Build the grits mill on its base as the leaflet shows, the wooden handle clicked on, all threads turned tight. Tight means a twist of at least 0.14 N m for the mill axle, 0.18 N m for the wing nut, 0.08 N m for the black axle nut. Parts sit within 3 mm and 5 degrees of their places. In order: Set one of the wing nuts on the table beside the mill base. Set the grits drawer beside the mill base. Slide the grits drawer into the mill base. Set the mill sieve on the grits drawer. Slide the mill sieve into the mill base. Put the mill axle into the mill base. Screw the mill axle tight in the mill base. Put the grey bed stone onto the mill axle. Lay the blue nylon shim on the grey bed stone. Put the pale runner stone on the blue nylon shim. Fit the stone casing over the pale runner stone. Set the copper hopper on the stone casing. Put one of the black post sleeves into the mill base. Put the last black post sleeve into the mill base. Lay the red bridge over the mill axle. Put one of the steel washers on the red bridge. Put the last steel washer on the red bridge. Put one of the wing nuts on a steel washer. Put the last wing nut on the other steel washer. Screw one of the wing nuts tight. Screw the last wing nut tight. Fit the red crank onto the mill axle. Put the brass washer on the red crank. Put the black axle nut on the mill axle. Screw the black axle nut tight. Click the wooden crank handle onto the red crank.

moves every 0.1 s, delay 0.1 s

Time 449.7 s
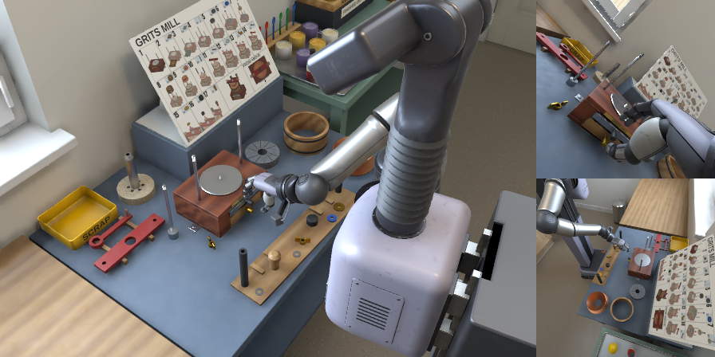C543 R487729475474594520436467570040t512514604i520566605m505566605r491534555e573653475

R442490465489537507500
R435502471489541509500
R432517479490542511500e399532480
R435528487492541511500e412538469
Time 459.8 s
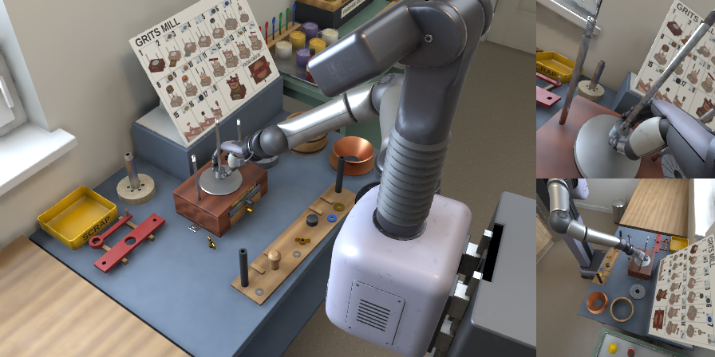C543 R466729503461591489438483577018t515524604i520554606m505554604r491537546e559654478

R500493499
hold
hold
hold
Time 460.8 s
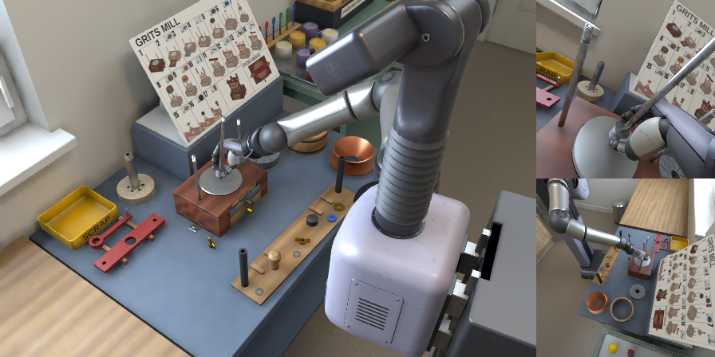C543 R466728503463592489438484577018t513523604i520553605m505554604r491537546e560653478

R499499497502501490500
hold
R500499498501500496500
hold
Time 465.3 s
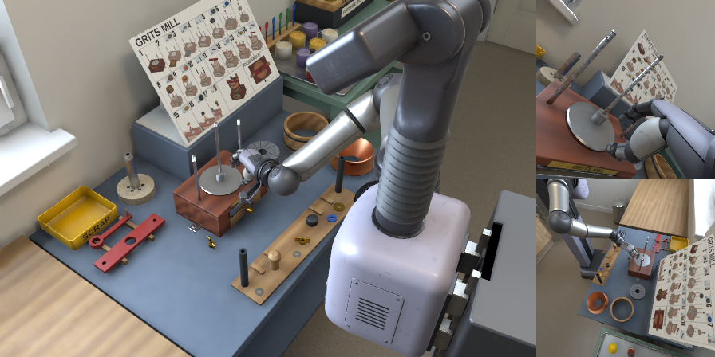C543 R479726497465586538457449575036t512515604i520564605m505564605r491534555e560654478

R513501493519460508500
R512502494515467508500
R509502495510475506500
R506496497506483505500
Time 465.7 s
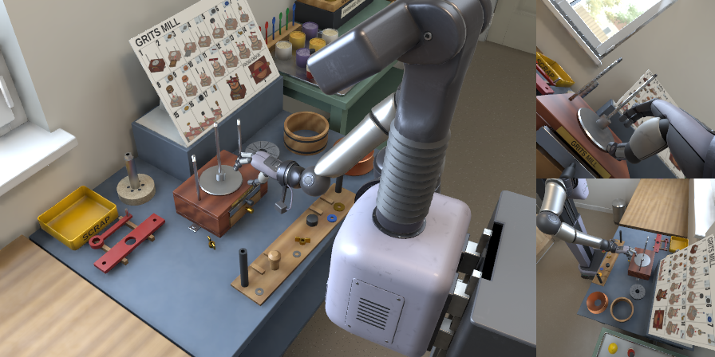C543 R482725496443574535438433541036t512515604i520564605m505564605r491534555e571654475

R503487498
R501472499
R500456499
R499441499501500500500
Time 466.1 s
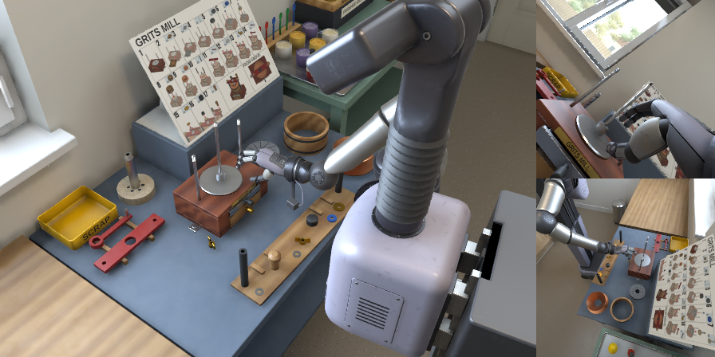C543 R483721495437571531436430532036t512515604i520564605m505564605r491534555e575653474

R499431499
R500428499
R500431499
R500441498
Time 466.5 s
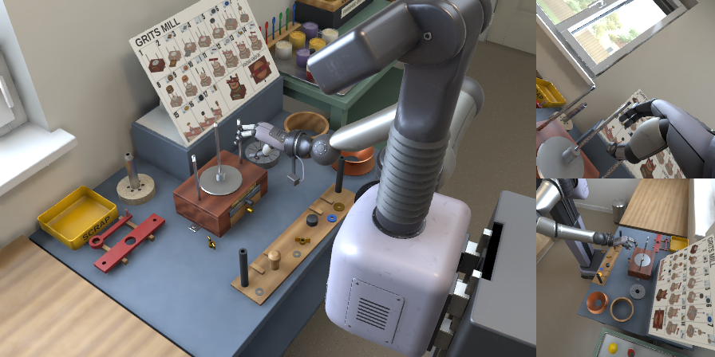C543 R483701495437571531436430532036t512515604i520564605m505564605r491534555e588650468

R499454498
R499469498
hold
hold
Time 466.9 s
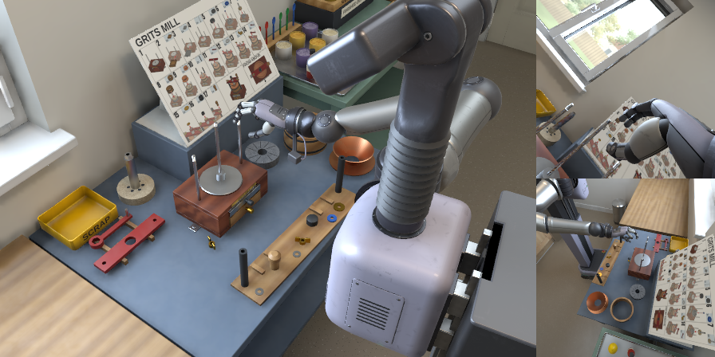C543 R483687495437571531436429531036t512515604i520564605m505564605r491534555e595648463

hold
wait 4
R498500500
hold
hold
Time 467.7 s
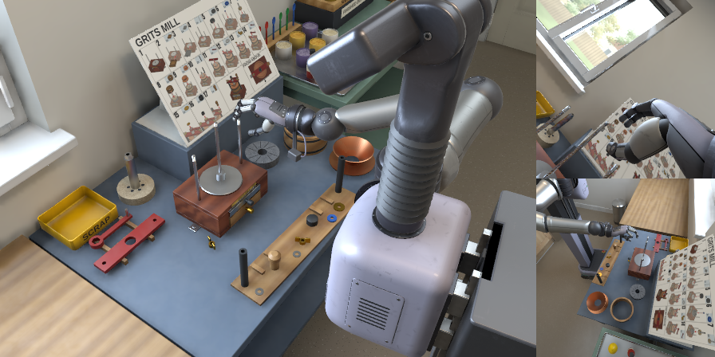C543 R483686495436571531437429531036t512515604i520564605m505564605r491534555e595647463

hold
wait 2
Rt513504501i501509500m500504501r500500501
Rt535522494i502527497m500517502r500499513
Rt544541481i503547484m500540498r497521540
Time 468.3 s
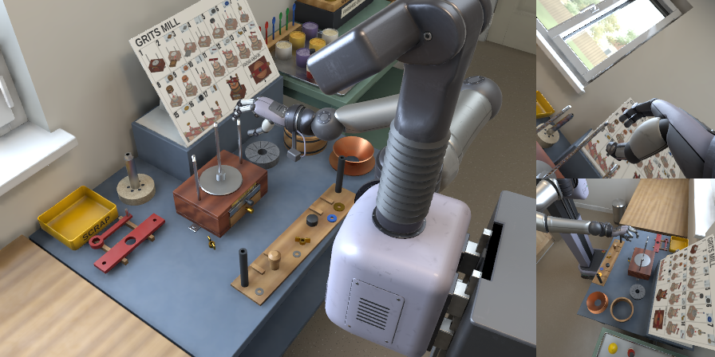C543 R483686495436571531437429531037t515516605i520565606m505565605r491534555e595647463

Rt532554467i502543480m499551487r495564540
Rt502555461i501528481m499542483r494583516
Rt490537472i500514488r497566491
Rt492517486i499504496m499510491
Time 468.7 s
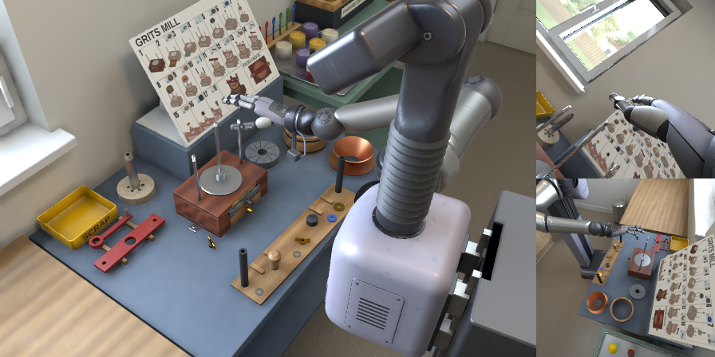C543 R482686495436571531437429531034t560568576i523614588m504616597r487587602e595647463

Rt494503499i497495506m499499500
Rt497489508i492468521m499465515r500486508
Rt490477511i492442523m500426503r503441511
Rt481466507i496432514m502421472r505420483
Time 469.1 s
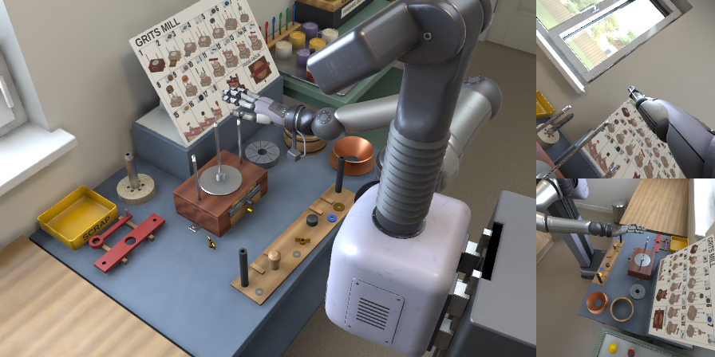C543 R483686495436571531437429531018t548583566i519611592m503616596r486614588e595647463

Rt473463497i499455502m502448461r505436462
Rt479472495r503472459
Rt488485496i500494498r501495479
Rt494493498i500497499m500499495
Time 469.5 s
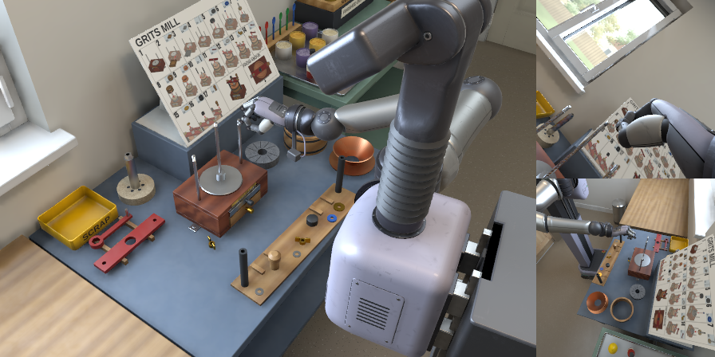C543 R483686495436571531437429531000t525544570i514546606m505537568r491534564e595647463

Rm500500496r500500497 B500499501
Rt498498499i500496499 B500495509
B501486525
Ri500498499 B503476543
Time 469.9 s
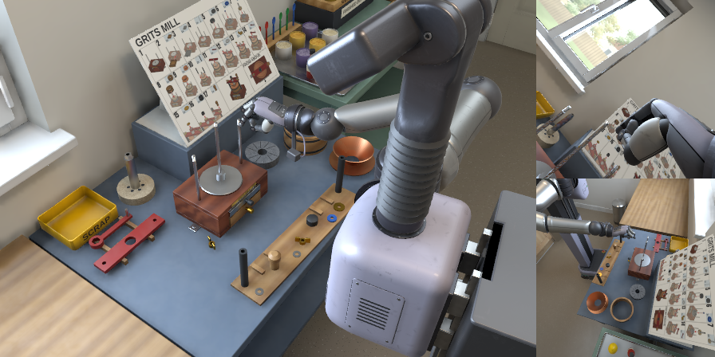C543 R482686495436571531436429530000t519538568i514542605m505537563r492534556e595647464

B504468558
B505464567
B505462570
Ri500501500 B505464567
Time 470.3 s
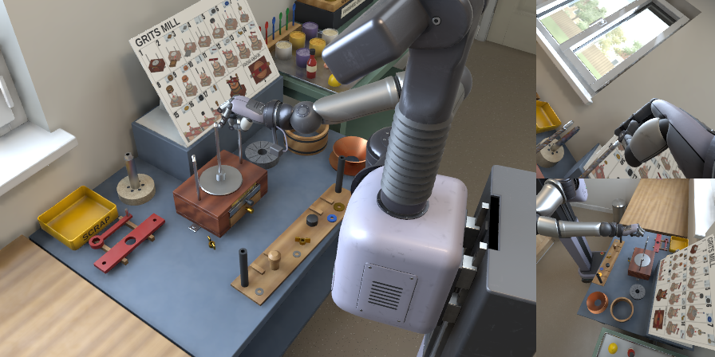C543 R467686495432571521433429521000t518537568i515538604m505537563r492534555e583647481

B504468559
Ri500501500 B503475546
Ri500501500 B502484530
hold
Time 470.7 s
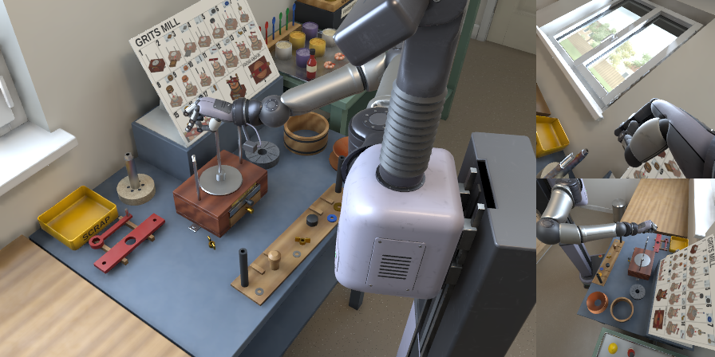C543 R450686492430571509430429509000t518537568i515538604m505537563r492534555e567647498

Ri500501500
hold
Ri500501500
hold
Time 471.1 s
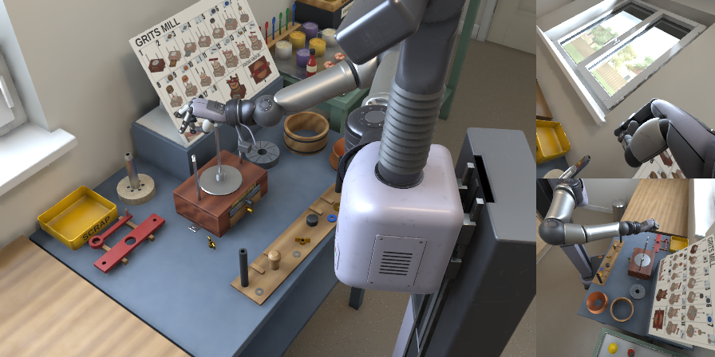C543 R448686490430571508430429507000t518537568i515537604m505537563r492534555e564647500

hold
Ri500501500
hold
hold
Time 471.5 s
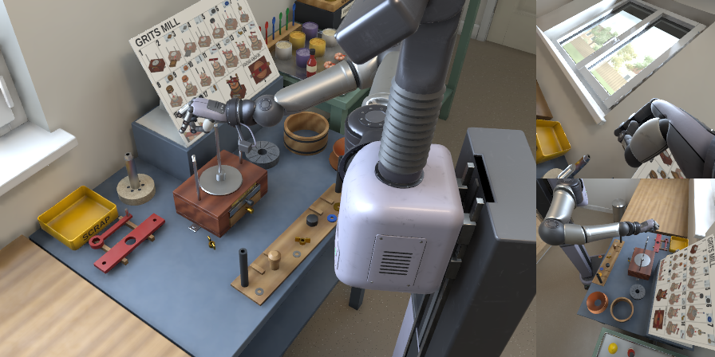C543 R448686491430571507430429508000t518537568i515537604m505537563r492534555e564647499

hold
R506502499500502500500
R514505499500504500500
R528510500500506500500
R539514501500508500500
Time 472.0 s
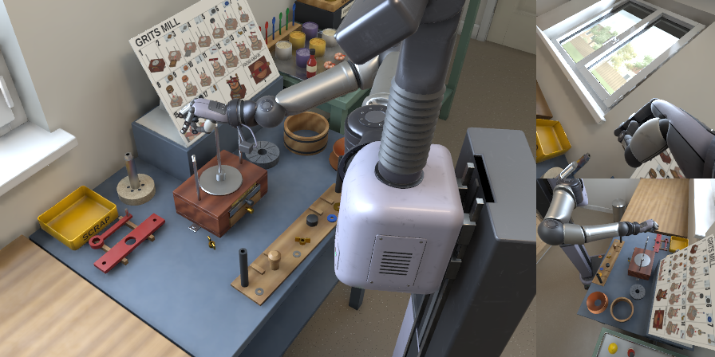C543 R449686491430571509430429509000t518537568i515537604m505537563r492534555e565647499

R551521505500509500500
R557529509500509500500
R552543512500508500500
R541557513500506500500
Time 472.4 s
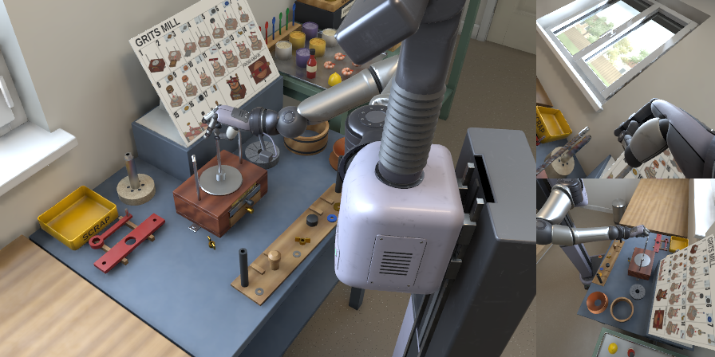C543 R463692493431571515431429515000t518537568i515537604m505537563r492534555e577648494

R528570513500504499500
R518577512500502499500
R511574510500501499500
R506564508
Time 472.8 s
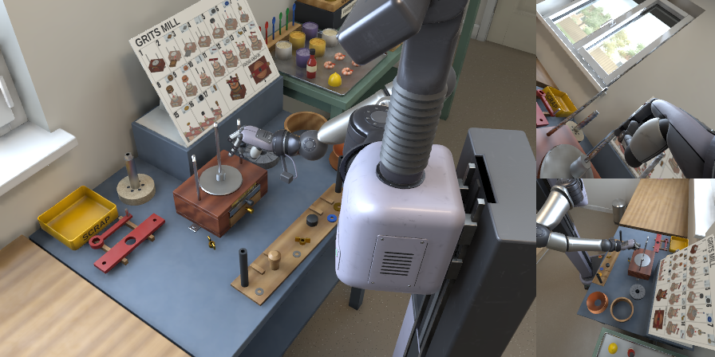C543 R474712498432571519432429519000t518537568i515537604m505537563r492534555e581655491

R499547507
R494531506
R492516504
hold
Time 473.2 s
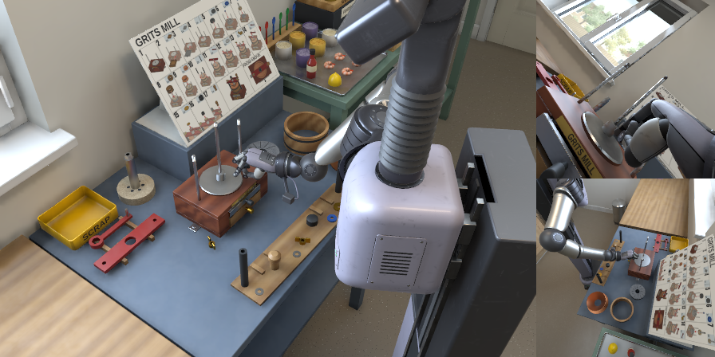C543 R475729501432571519432429519000t518537568i515537604m505537563r492534555e570659496

hold
hold
R500500499
hold
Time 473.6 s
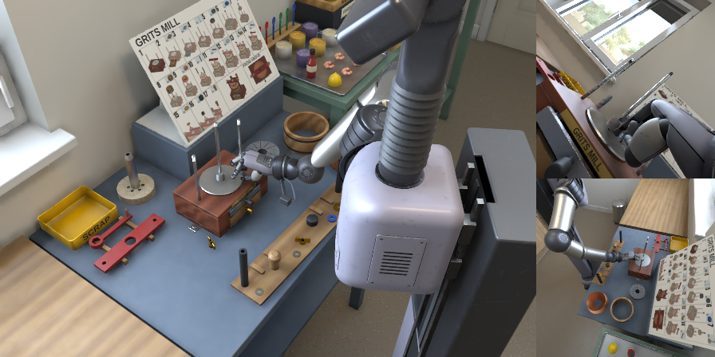C543 R474731501432571520432429519000t518537568i515537604m505537563r492534555e567660497

hold
R495500511
R490501520
R486501521
R484501514
R488500502
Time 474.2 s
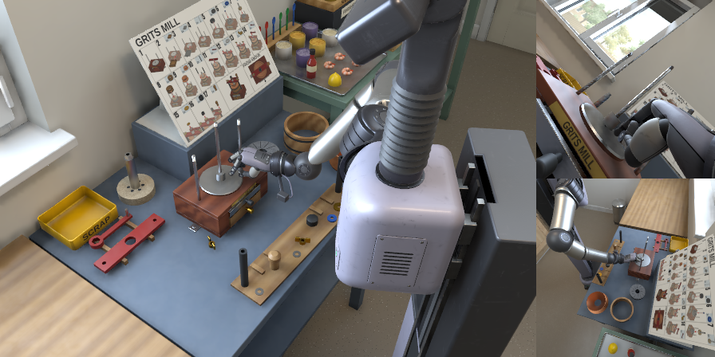C543 R472731506432571520432429519000t518537568i515537604m505537563r492534555e564659498

R492499494
R496499487
R497499485
R495499482
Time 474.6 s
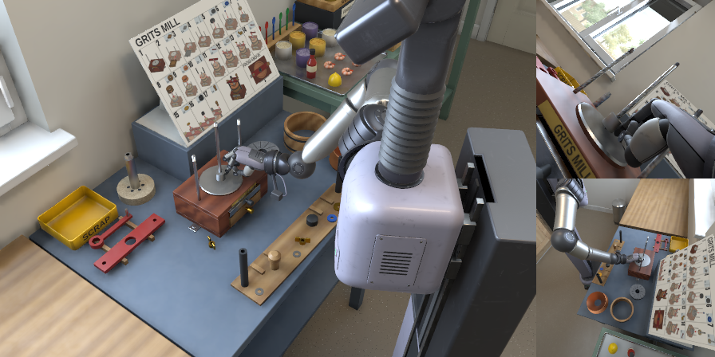C543 R469732506432571520432429520000t518537568i515537603m505537563r492534555e561659499

R492499479
R489499478i499503501
R488500482i499506502
R496499489
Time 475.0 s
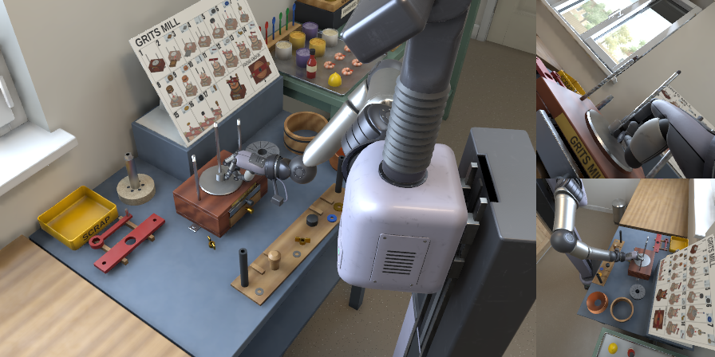C543 R469732501432571520432430520000t517536568i516534602m505537563r492534555e560660500

R504499493i499506502
R513500502
R519500511500500500500i500502501
R514499522
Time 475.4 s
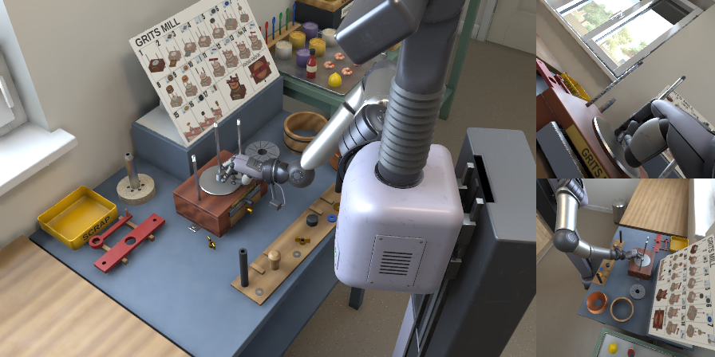C543 R469732498432571520432430520000t518537568i515539604m505536562r492534555e560660500

R505499528
R494499523
R488500514
R488499502
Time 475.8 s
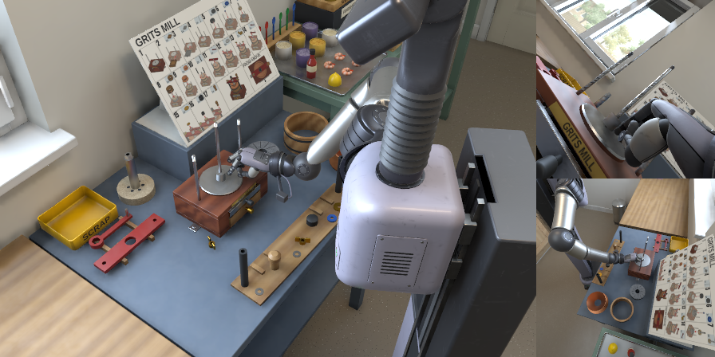C543 R472732506432571520432429520000t518537568i515540605m505537563r492534555e562658499

R492499494e495502501
R496499487e499502500
R497499484
R495499481
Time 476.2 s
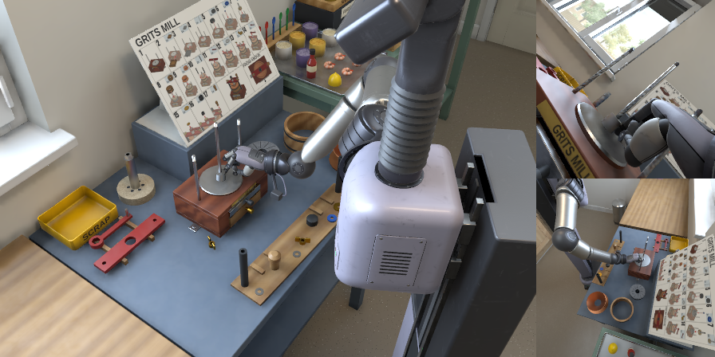C543 R469732507432571520432429520000t518537568i515540604m505537563r492534555e559658500

R492499479i500501500
R489499477
R487500477i499503501
R493500486i499506502
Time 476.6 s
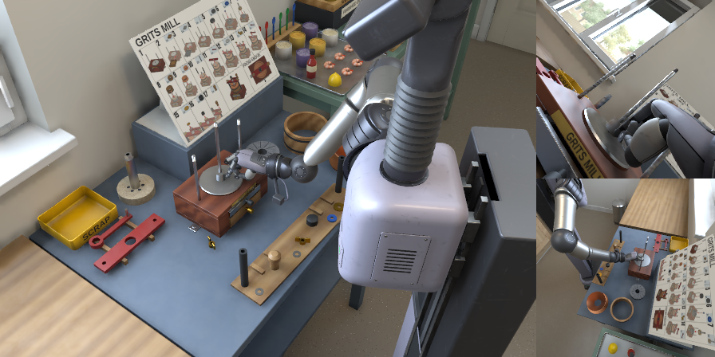C543 R470731502432571520432429520000t518537568i515536603m505537563r492534555e558659500

R504500493i499507502
R514500503i500503501
R519499512
R514499522
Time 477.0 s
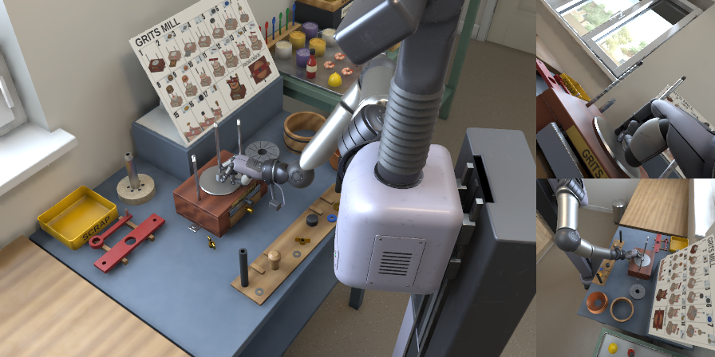C543 R469732498432571520432429520000t518537568i515539604m505536562r492534555e558659500

R505499528
R494500523
R488500514
R489500502
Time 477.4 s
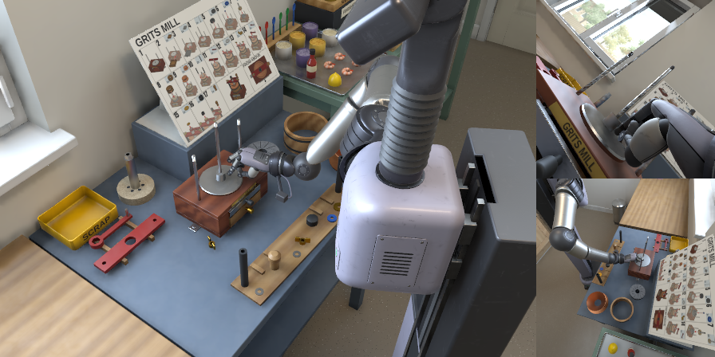C543 R472732506432571520432429520000t518537568i515539604m505536563r492534555e560657500

R492499493
R496499487
R497498484
R495498481e495500501
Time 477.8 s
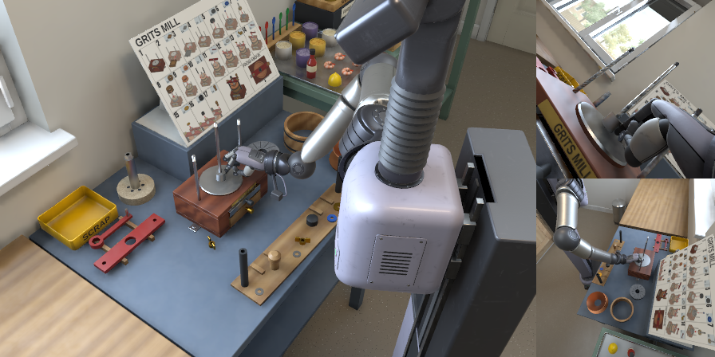C543 R469732507432571520432429520000t518537568i515539604m505537563r492534555e557657501

R492498479i499502501e495504500
R489499478i500502501e496505500
R487500481i499506502e496506500
R494500487i499505502e501505499
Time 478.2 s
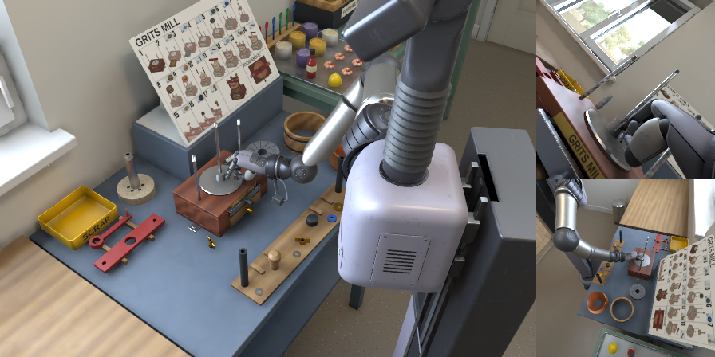C543 R469731501432571520432429520000t518537568i515535603m505537563r492534555e556657501

R504499492i499506502
R513500502
R519500511
R514499522
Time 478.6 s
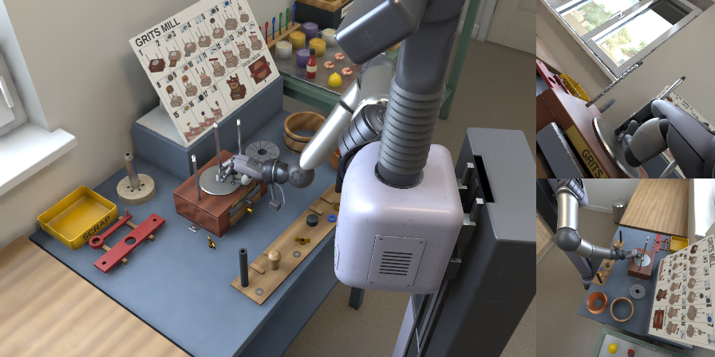C543 R469732498432571520432429520000t518537568i515539604m505536562r492534555e557658500

R505499528i500501501
R494499524
R488500514
R489499502
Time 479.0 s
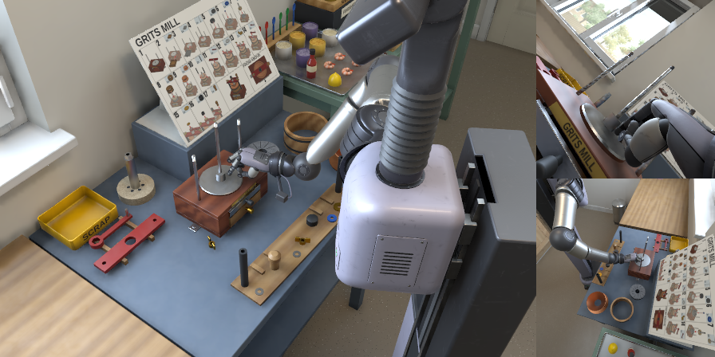C543 R472732506432571520432429520000t518537568i515540604m505537563r492534555e560657500

R492499493
R496499487
R497499484
R495499481i500501500e494501501
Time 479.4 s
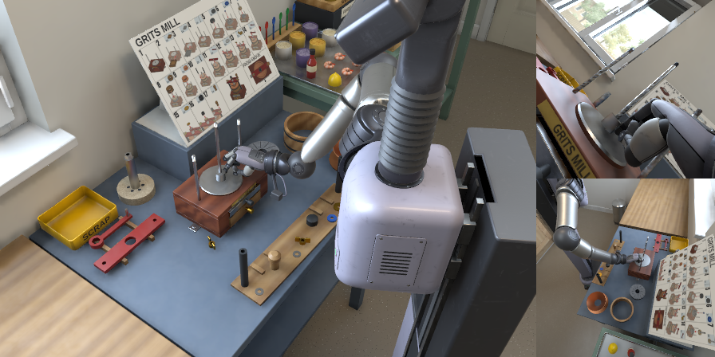C543 R469732507432571520432429520000t518537568i515540604m505537563r492534555e557657501

R492498478e493502501
R489499477e495505500
R487500481i499505502e496506500
R495500488
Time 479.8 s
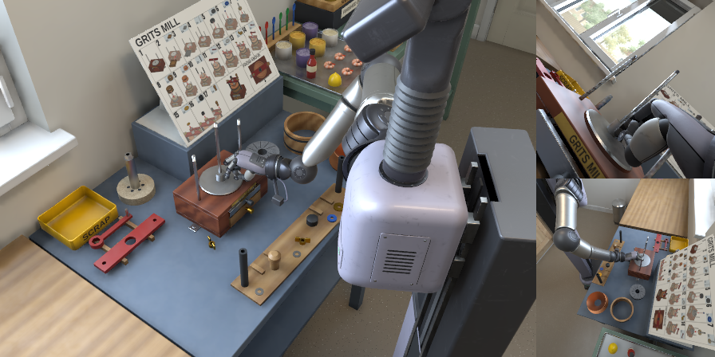C543 R469732501432571520432429520000t518537568i515536602m505537563r492534555e556657501

R504499493i499506502
R513500502i499502501
R519499509
R517499511i500499500
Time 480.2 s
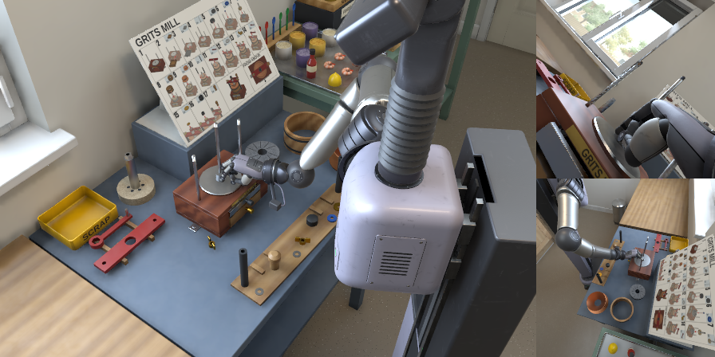C543 R469732499432571520432429520000t518537568i514541605m505536563r492534555e557658501

R511499508
hold
hold
hold
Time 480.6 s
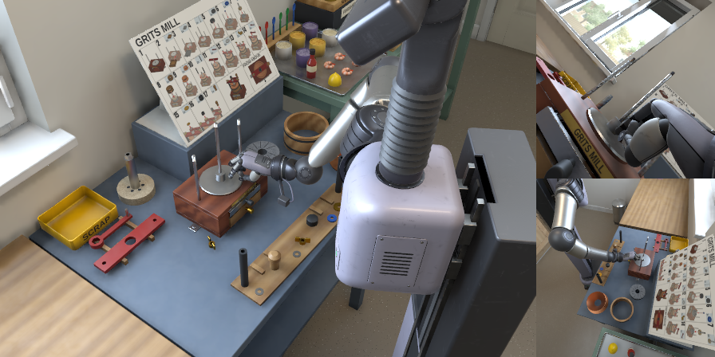C543 R473732502432571520432429520000t518537568i514541605m505536563r492534555e562658499

R496500510
R493500519
R488500520
R486500513
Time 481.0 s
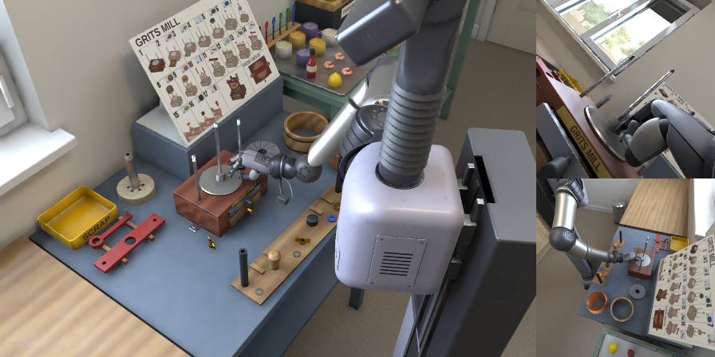C543 R472732504432571520432429520000t518537568i514541605m505536563r492534555e561657500

R489499502
R493499494
R497499488500500500500
R497499484i500499500
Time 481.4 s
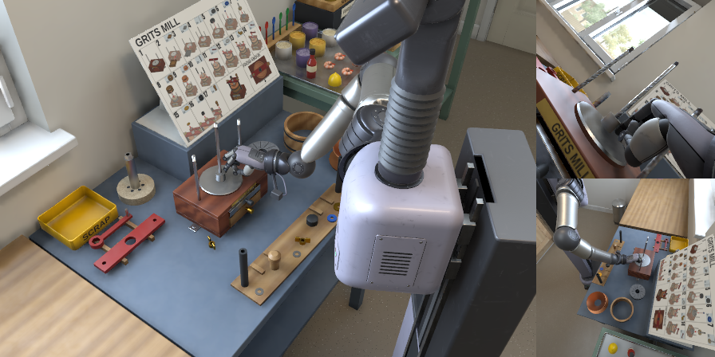C543 R469732507432571520432429520000t518537568i514541605m505536563r492534555e557657501

R495499481
R492498478e488499502
R489498475e487500502
R487498474
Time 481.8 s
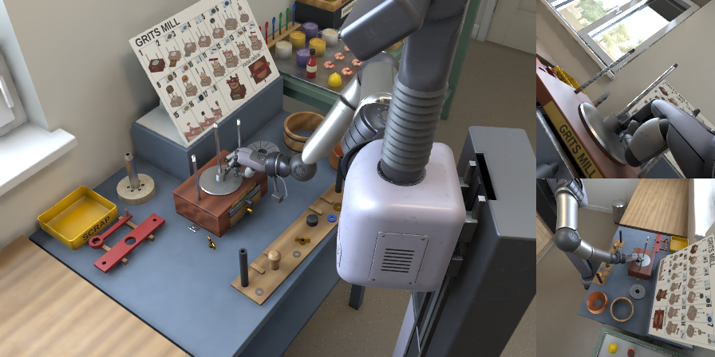C543 R470732506432570521433429521000t518537568i514540605m505536563r492534555e556657501

R490499477i500502501e486497503
R500500490e492494502
R514501503i500502501e508495500
R521500513
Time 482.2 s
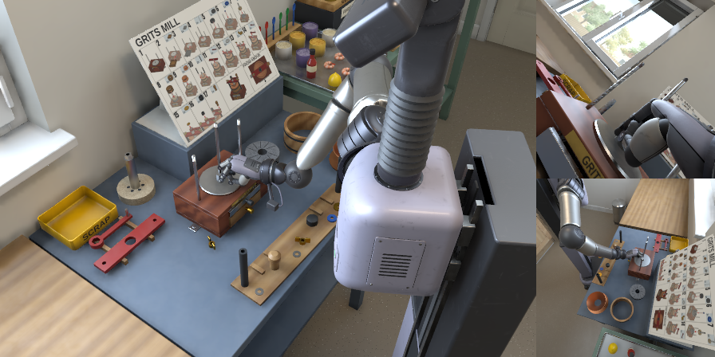C543 R467732498432571520432429519000t518537568i515539604m505536562r492534555e552656502

R516499523
R505498528
R494499524
R487500514
